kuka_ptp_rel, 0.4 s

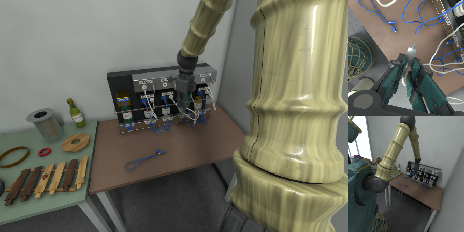R joints 162 17 -27 116 -7 -38 -41, 574 -535 336, 5 0 -100, 26 -97 1, 14. Torso joints 639. Base. Head -42 37. Camera 115 -58 762, 59 -54 -60, -67 -74 0

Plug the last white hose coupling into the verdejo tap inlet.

PTP_REL {A1 -7.20, A2 -6.56, A3 -1.91, A4 -9.74, A5 12.33, A6 -6.29, A7 21.04}
GRIP(0.0)
